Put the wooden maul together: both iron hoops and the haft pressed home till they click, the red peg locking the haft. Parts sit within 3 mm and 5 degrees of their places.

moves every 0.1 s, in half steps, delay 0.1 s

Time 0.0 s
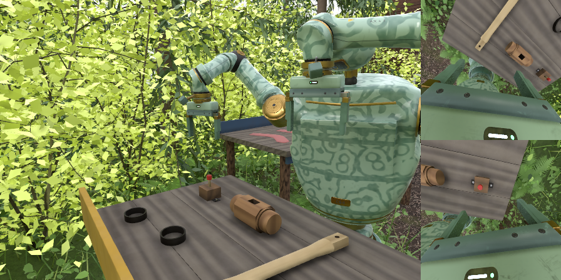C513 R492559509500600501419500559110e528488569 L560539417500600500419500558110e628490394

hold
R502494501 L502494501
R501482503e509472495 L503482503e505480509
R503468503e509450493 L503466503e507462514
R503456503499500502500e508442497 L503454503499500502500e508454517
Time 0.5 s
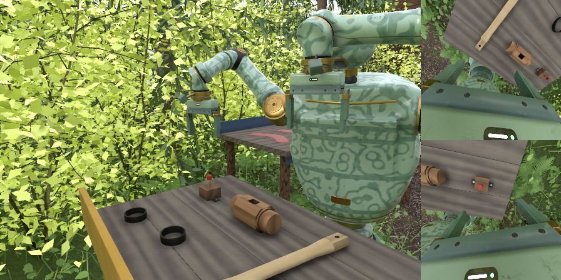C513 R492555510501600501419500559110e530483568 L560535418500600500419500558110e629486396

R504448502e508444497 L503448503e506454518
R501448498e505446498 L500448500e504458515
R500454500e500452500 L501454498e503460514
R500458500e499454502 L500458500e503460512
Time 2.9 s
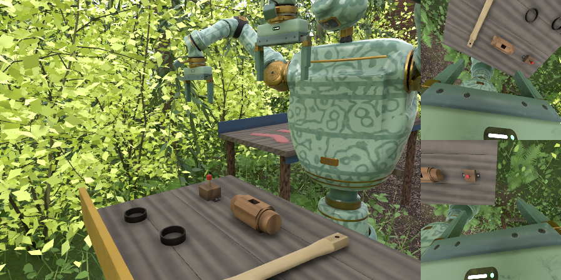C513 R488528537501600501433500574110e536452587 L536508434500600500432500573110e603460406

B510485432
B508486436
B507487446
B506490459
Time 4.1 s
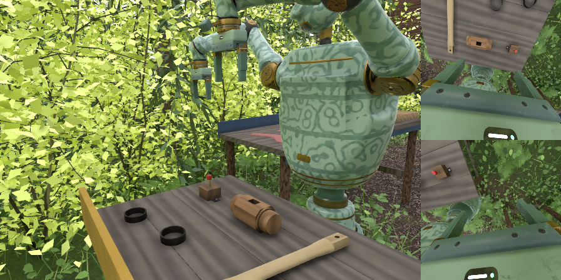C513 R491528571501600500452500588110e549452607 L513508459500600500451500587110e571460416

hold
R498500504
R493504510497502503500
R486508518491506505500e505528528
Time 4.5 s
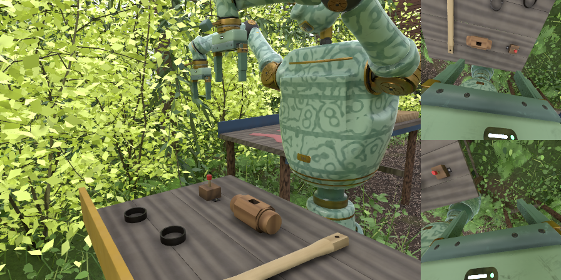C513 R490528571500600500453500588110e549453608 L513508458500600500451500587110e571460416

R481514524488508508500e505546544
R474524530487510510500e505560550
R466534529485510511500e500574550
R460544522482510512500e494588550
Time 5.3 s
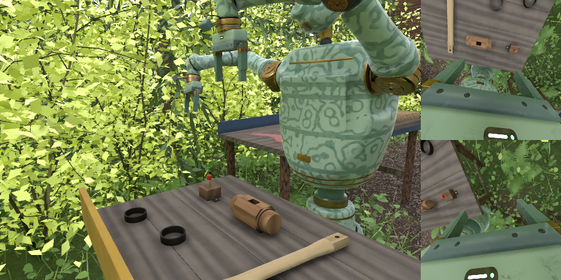C513 R473546576486596476460517590110e543488626 L513508459500600500451500587110e571460416

R435552438495492513500e433588489
R437540423498488514500e429574478
R438524417499486517500e428554465
R440512416503484519500e429540459
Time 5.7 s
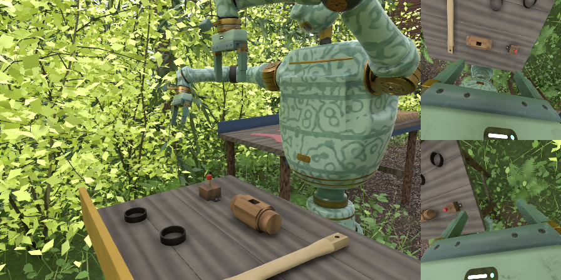C513 R459555560478593471450515586110e528504621 L513508458500600500451500587110e571460416

R447502421506484518500e434526456
R454492428507486518500e444510459
R464488441506490516500e458498467
R473486456505492513500e467498471
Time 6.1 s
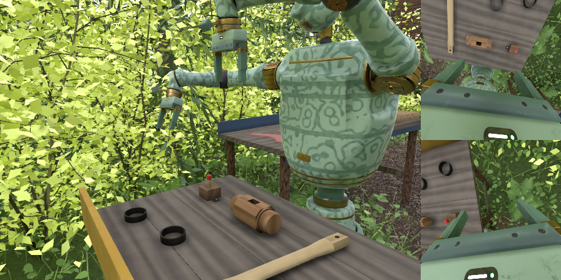C513 R449555545470591473440504580110e515507612 L513508458500600500451500587110e571460416

R481488472504494510500e478498480
R492494488e492498492
hold
R503498499
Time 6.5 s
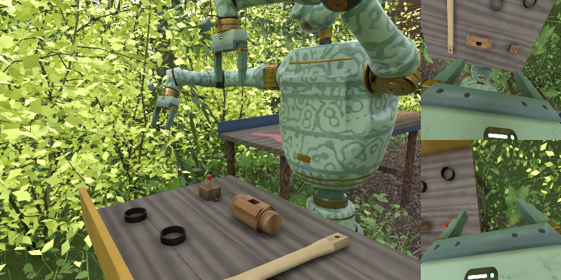C513 R446553541467591474438500579110e513507609 L513508458500600500451500587110e571460416

hold
hold
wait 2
R502498501
R502498501
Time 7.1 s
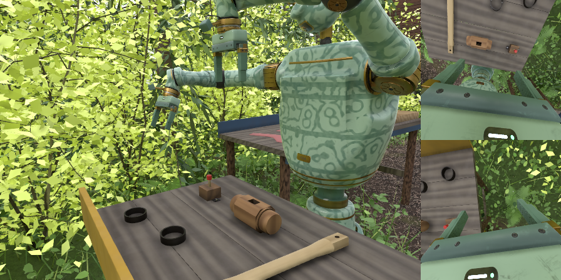C513 R447553541467590474438500579110e513507609 L513508458500600500451500587110e571460416

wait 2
R501506487499502502486 L495514496498500504486
R499516471 L485534489497498507500
R496530448497504503500 L473560482493498512500
R493540430495506507500 L463580475491498516500
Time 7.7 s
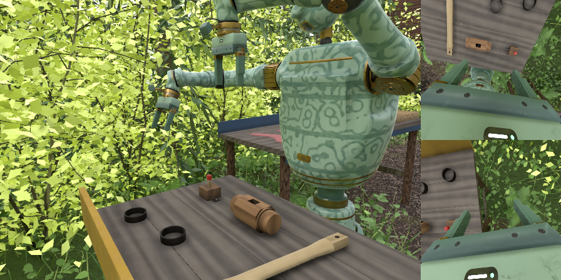C513 R446555537465590474439500579096e510508606 L511513457497600498451500587096e570464414

R493544421494508508500 L459590474490498519500
R493544419494508508500 L458592471490496519500
R493544419494508508500 L460592472490496519500
R493544419495508507500 L457594473489498521500
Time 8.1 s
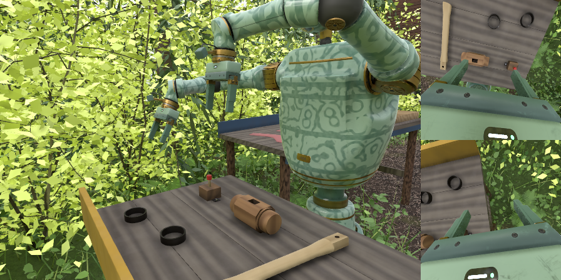C513 R445565520459587472444500583096e502513596 L502533451484598490449500586096e566474410

R493544419495508507500e468522438 L457592473487498520500
R493544419494508508500 L458592471487496520500
R493544421496508509500 L458592471489496521500
R494544421496508509500 L459592474490498519500
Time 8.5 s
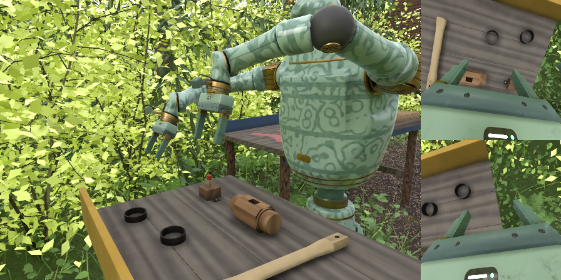C513 R443575502453583472449500586096e496519581 L493553445470594481447500585096e562486409

R494544421494508508500 L459590474490498519500
R493546419494508508500 L458592471487496520500
R493544421496508509500 L460590472487496520500
R494544421496506509500 L460592472487496520500
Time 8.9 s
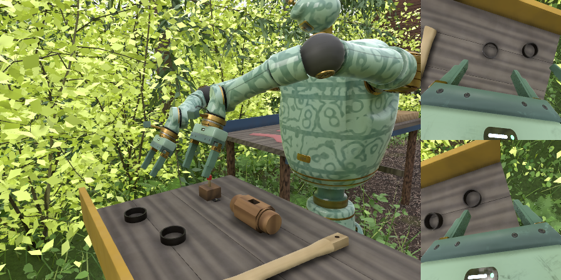C513 R441585484446579472453500588096e494527564 L484573439458587472445500584096e558500411

R494544423496506509500 L460590472487498520500
R495542426497508507500 L462584473488498519500
R495530446498506506500 L471560481492498514500
R498518469498504504500e506508461 L483536488493498510500
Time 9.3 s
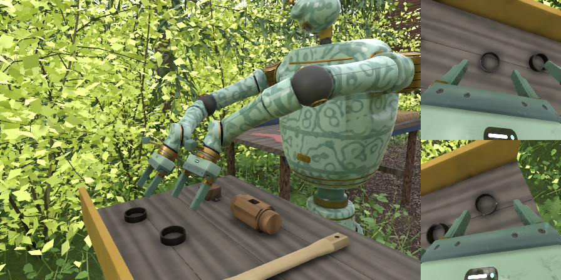C513 R440594468441576472458500591096e495534548 L475592434448578464444500583096e555515417

R500506485498502504500 L492518494
R499502491 L497508497
L499504497
hold
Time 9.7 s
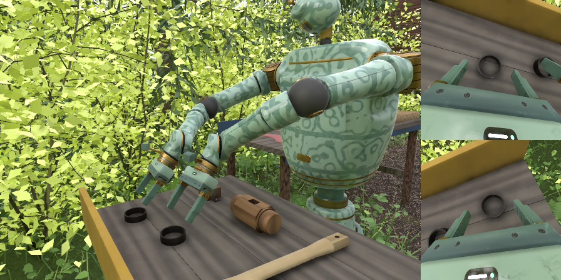C513 R440596464439574473459500591096e496534545 L473596432446575463443500582096e555518418

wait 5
L502498501
hold
hold
R497506501 L496506498499500502500
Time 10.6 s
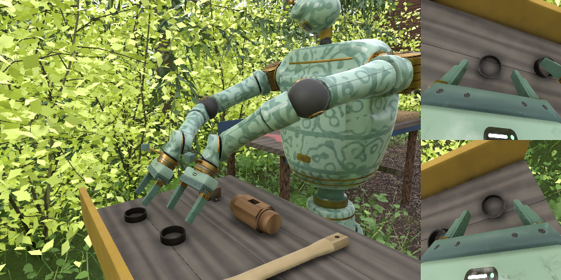C513 R440596464439574473459500591096e496534545 L473596432446575463443500582096e555518418

R492516499 L493516497
R485530496 L488532493
R481538494 L481542488e497532527
R483538495 L483540488
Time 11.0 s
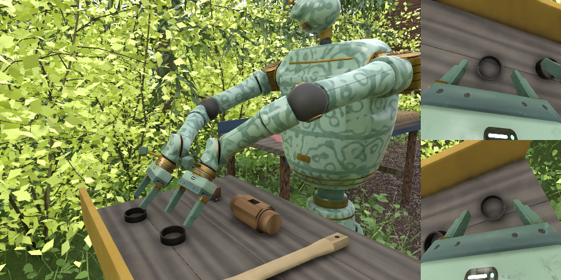C513 R437601464439574473459500591096e498537541 L471601431446575462443500582096e555523422

R485532496 L486534492
R489524495 L489526495
R493518497 L492520494
R496512498 L495512496e506520507
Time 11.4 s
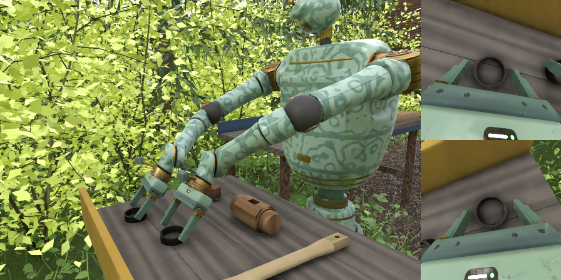C513 R434608462439574472459500591096e500539536 L468609429445575462443500582096e555529427

R498508499 L498506499e506518502
L501502498
hold
L500500500
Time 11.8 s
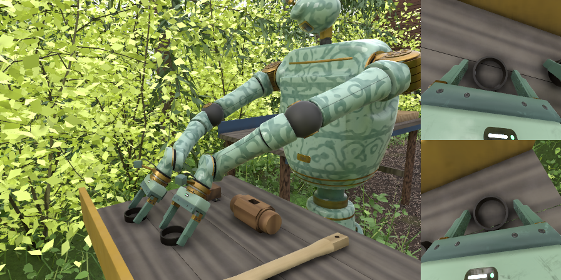C513 R433609462439574473459500591096e500540535 L467610429445575462443500582096e556532427

R500498500500502500460 L499500502500500500460
R500498500500502500460 L501498503500500500460
R502498501500500500460 L502498501500500500460
R502498501499500502490 L501498498499500502490
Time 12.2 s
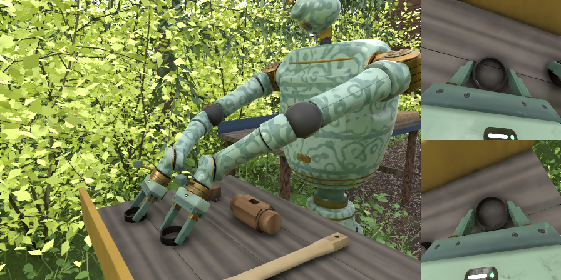C513 R433609462439574473459500591070e500540534 L467610429445575462443500582069e556532427

R500498500499500502490 L500498500499500502490
R500498500500500500490 L502498501500500500490
hold
hold
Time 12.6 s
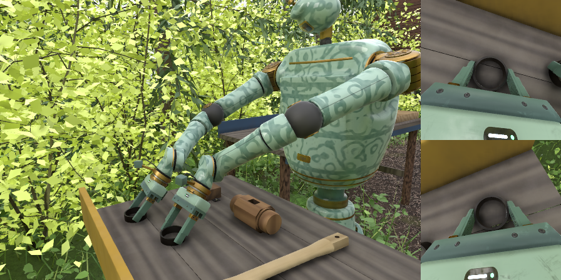C513 R433609462439574473459500591070e500540534 L467610429445575462443500582069e556532427

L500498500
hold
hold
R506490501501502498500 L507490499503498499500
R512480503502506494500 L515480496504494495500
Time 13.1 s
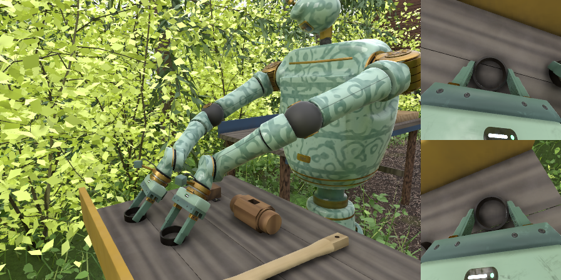C513 R433609462439575473460500592070e500540535 L468610429446575463443500582069e556531426

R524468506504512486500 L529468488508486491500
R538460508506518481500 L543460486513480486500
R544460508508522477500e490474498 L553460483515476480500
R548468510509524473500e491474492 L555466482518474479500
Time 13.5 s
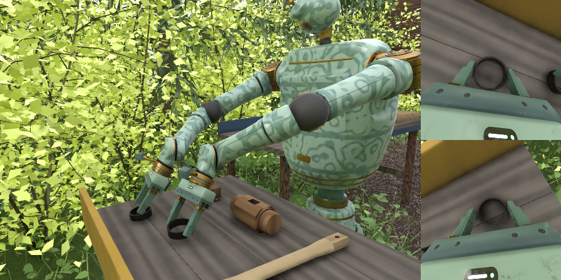C513 R440601464446582484472501596071e498536536 L476602426458583463432499574069e557524417

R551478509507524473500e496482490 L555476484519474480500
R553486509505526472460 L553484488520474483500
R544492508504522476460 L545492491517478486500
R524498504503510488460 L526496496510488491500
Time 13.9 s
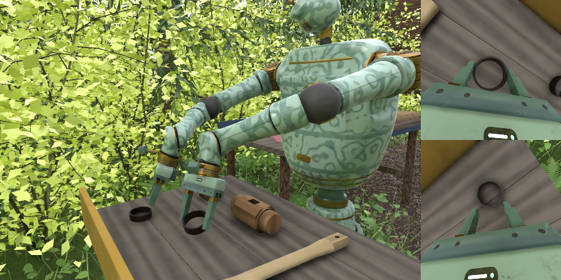C513 R450598466460592495489500599024e497533534 L487599423476592469420499560069e560520410

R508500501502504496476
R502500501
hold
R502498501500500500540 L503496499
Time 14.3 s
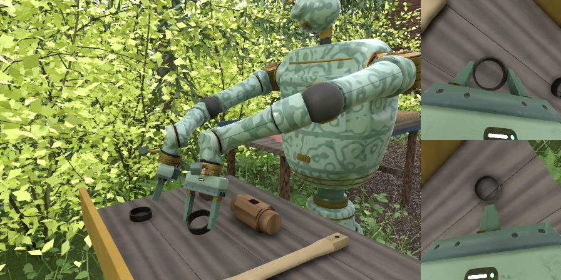C513 R451598466462592497491500600000e498533534 L487599423478593470419499559069e560520409

R500498500499500502540 L509492499503496499500
R497500501500500504540 L517488496506492496500
R496500500499500506540 L529490493513486490500
R496498498499500506540 L541492491518480488500
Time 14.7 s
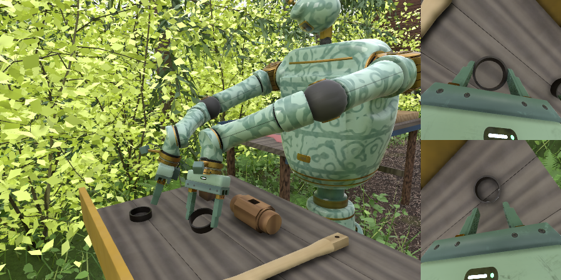C513 R450598466459591496491500600081e498533534 L491597422482595474416499554069e561518407

R496498500499500508516 L546492489523476488500
R494498499499498508500 L548496490523476488500
R494500499499498508500 L547498492524476489500
R496500500499500506500 L544498495524476491500
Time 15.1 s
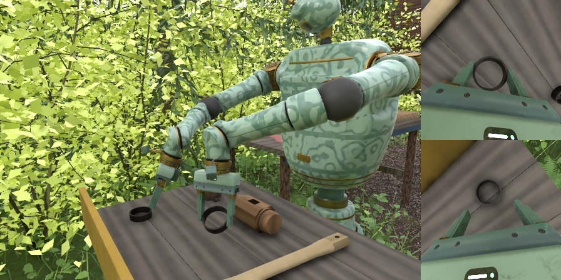C513 R449598466454589495490500599097e498534535 L501596420494599488407499538069e567517399

R496500500499500506500 L544498495524476491500
R496498500499500508500 L544500495525474491500
R496498500499500508500 L544500495527474494500
R496498500499500506500 L544500495526476496500
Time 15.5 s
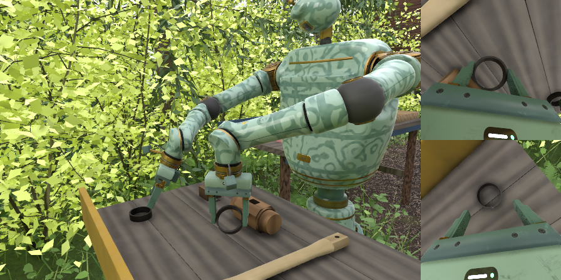C513 R447598466450586495490500599097e498534535 L510597419500600506402499519069e574518391

R496498500499500506500 L544500493524476495500
R494500499501500507500 L545500491526476496500
R494500499499500506500 L543500490525476498500
R496498498499500508500 L544502488526476500500
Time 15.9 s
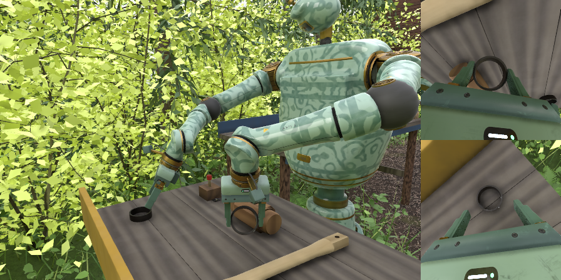C513 R446598465446584495490500599097e498535535 L520597417500597525400500501069e585520383

R497498501499500508500 L544502488525476502500
R496498500499500506500 L545502491525476502500
R494498499499498506500 L544502495525476502500
R494498499499498508500 L540502498526476505500
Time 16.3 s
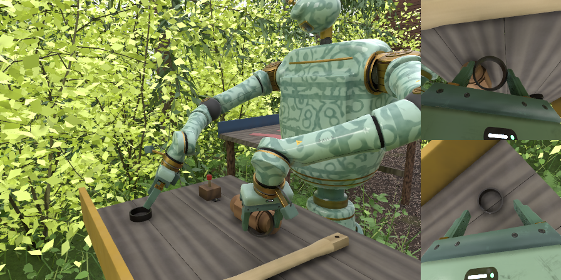C513 R445598465442581494489500599097e498535535 L529598415492590542402500482069e600523376

R496498500499500508500 L539504501525476507500
R496498500499500506500 L536504507525478507500
R496498500499500506500 L534504512525478507500
R496500500499500506500 L530504517525476508500
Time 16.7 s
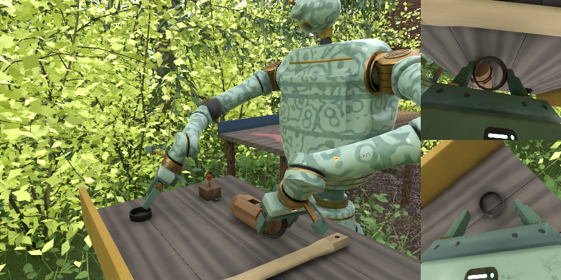C513 R444598465438578493489500599097e498536535 L537599416479580556406500465069e614526373

R496498500499500506500 L527504523524476510500
R496498500499500506500 L525502524521478511500
R497498501499500506500 L518502519516484509500
R497500501 L511500511510492507500
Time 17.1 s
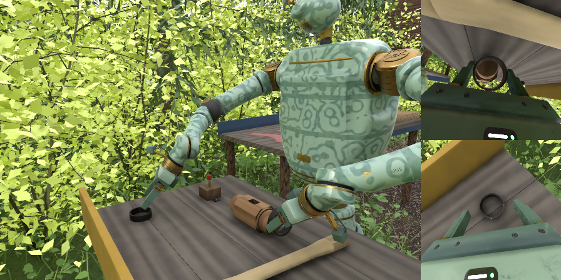C513 R443598465434575493489500599097e499536535 L542599420464569563413500450069e625529373

L505500504506496502500
L503500503
hold
hold
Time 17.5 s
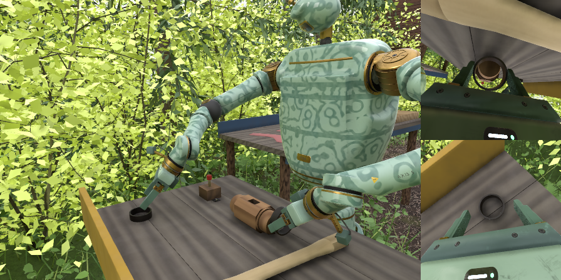C513 R442598465434575493489500599097e499536535 L542600421462567564414500449069e627530373

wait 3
R496508500
R487518499499500502500
R482530497
R479538498
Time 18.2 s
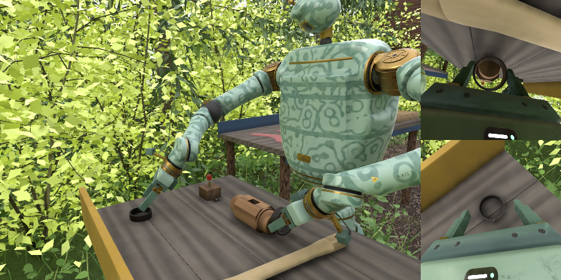C513 R440601465433574492489500599097e500538533 L542600421462567564414500449069e627530373

R484536497
R487526499
R494516499
R496510500
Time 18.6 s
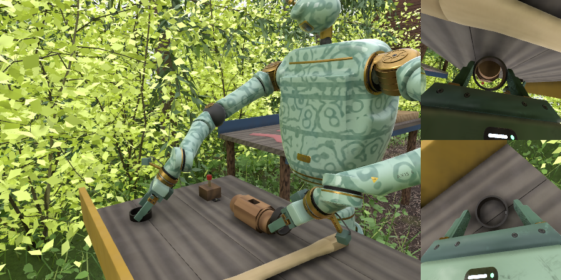C513 R437608464433574492489500599097e503540528 L542600421462567564414500449069e627530373

hold
hold
hold
R501500503500500500460
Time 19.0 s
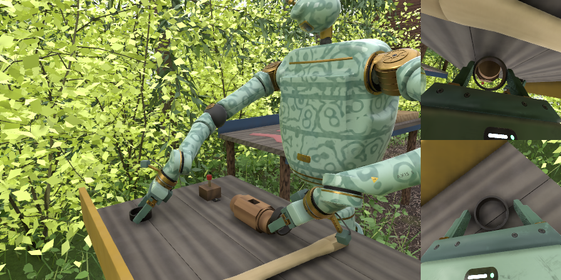C513 R436609464433574492489500599097e503540528 L542600421462567564414500449069e627530373

R502500501500500500460
R500498500500500500460
R500498500500500500490
R500498500500500500490
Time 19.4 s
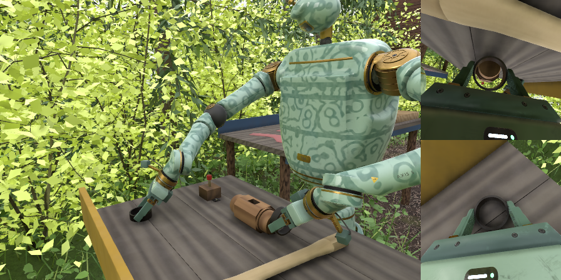C513 R436609464433574492489500599069e503541528 L542600421462567564414500449069e627530373

R502498501500500500490
hold
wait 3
R506490502501502498500
R514478504501506494500
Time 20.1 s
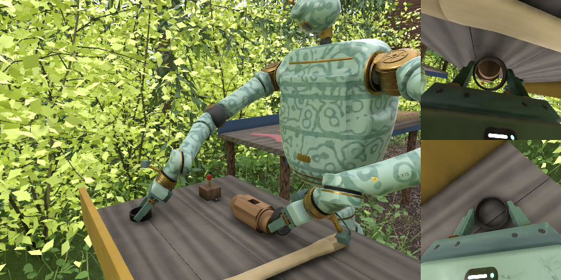C513 R437609464434574493489500599069e503540528 L542600421462567564414500449069e627530373

R528468505500512485500e485478509
R543462505501518477500
R551462509502520470500
R555470508501522468500
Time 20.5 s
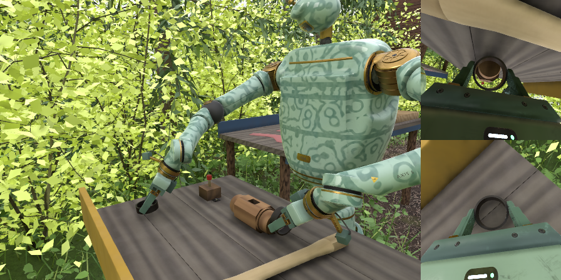C513 R445601466446584501501500600069e500536530 L542600421462567564414500449069e627530373

R556480506498524469500
R558486507496524468500
R558494507496522468500
R556500506494522469500
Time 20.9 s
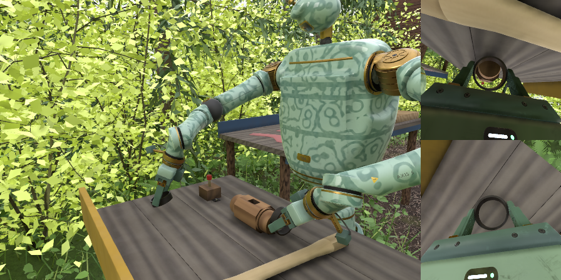C513 R457599467467594506518500598069e499535531 L542600421462567564414500449069e627530373

R557502505493522471500
R557502505492524468500
R557502505489524469500
R557500505489522469500
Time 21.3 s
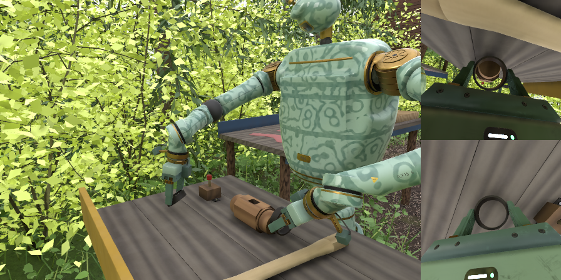C513 R469599468489599504535500594069e499537534 L542600421462567564414500449069e627530373

R556498502488522471500e495504526
R556498502487522470500e496506531
R556498502484522471500
R554496501484524471500
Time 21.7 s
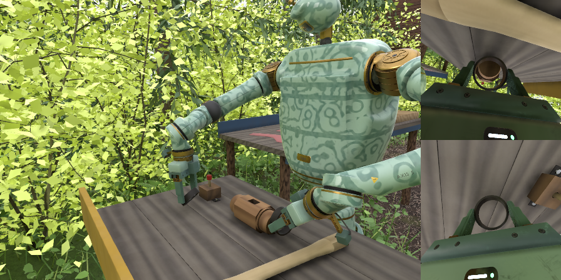C513 R480599469510599494550500587069e498539540 L542600421462567564414500449069e627530373

R552496500483524473500
R552498500481522472500
R550498500481522474500
R550498500480522476500
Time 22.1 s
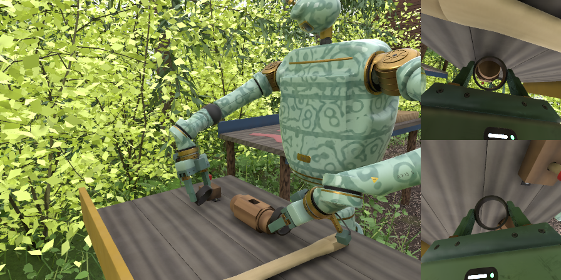C513 R492599469527594478564500577069e499543550 L542600421462567564414500449069e627530373

R550500500479522478500
R548502501477522477500
R548502501476522479500
R548500501476522481500
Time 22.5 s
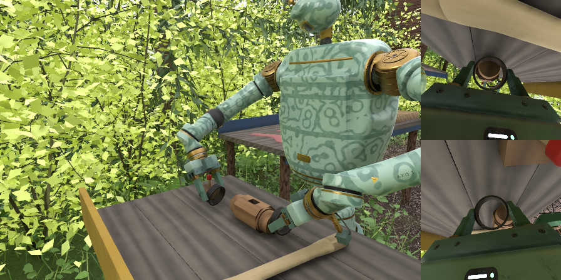C513 R502600469536583457576500565069e504550561 L542600421462567564414500449069e627530373

R548498499476522481500
R544498499477520483500
R530498500481516488500
R519498502488510493500
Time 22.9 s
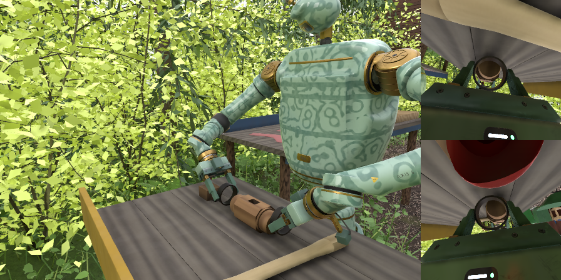C513 R511599468538570439585500553069e511556571 L542600421462567564414500449069e627530373

R511496500495504496500
R506498501497502497500
hold
hold
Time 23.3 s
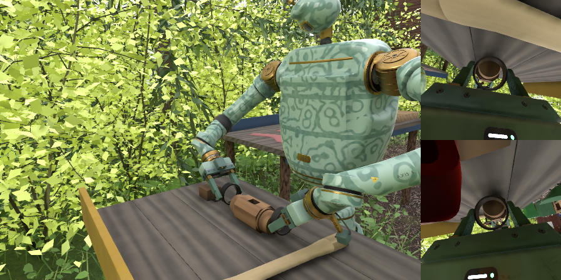C513 R513599468538567436586499551069e512557573 L542600421462567564414500449069e627530373

R500498500
hold
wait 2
R503504499 L498504504
R505510498 L498510506
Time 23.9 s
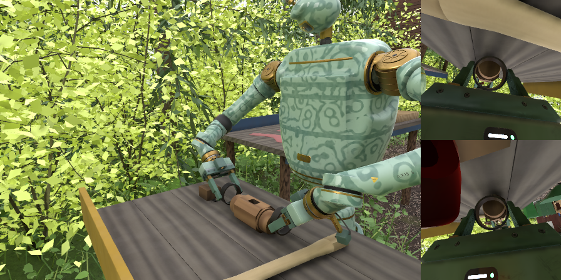C513 R513600468538567436586499551069e512557572 L542600421462567564414500449069e626530374

R509520495500498500500 L496518509501498503500
R509524493 L495524511
R511522489501498503500 L495522513
R512516488 L493516517
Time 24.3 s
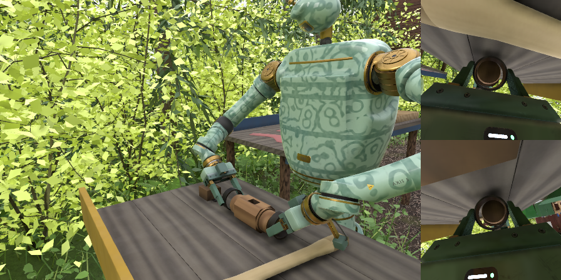C513 R515604467539567437585500552069e513559570 L541605424461566564415499448069e625533375

R513508486 L492508518
R513502486 L490500518
R514500482 L490498519
R514500478 L489498521
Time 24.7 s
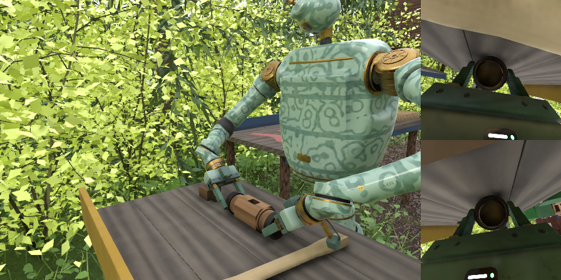C513 R517605463538568437585500552069e514560567 L539606428461567563415499448069e622535375

R514500478 L489498521e480496500
R512500481 L490498519
R512500483 L490498518
R511500485 L492498514
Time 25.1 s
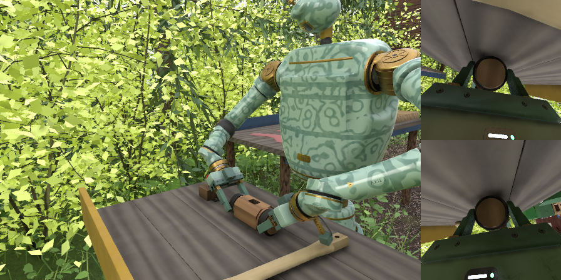C513 R520605459538568438585500552069e514561564 L536606431461567563415499448069e618534376

R512500483 L490498518
R516500478 L488498523
R517500475 L486498527
R517498475 L486498527
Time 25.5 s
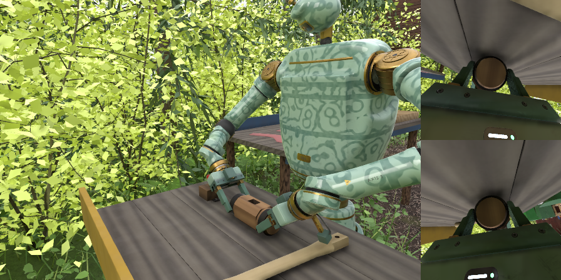C513 R520605459538569439585500553070e513561563 L536606431461568562415498447069e617534376

R517500477
hold
L489498526
hold
R515500480 L490498524
R507500490498500499500 L495498513502500501500
